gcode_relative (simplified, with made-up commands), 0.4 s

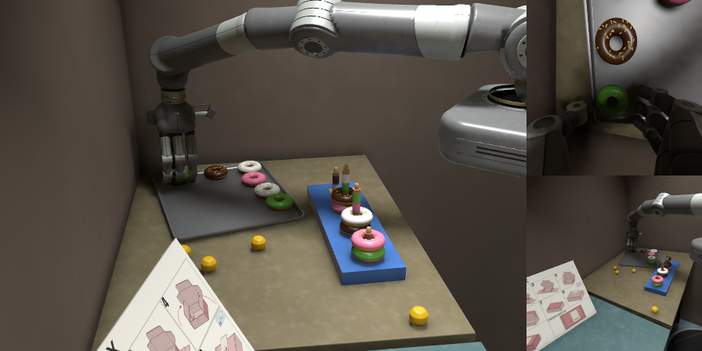R 814 179 44, 3 4 -100, -79 61 0, 69, tips 0 -48 175, 30 45 178, 0 45 178, -30 45 178. Camera -207 1144 629, 56 -72 -40, -80 -60 -3

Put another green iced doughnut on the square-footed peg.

G91 G1 X-10.4 Y7.8 Z-3.6 A0.0 B0.0 C0.0 S69.4
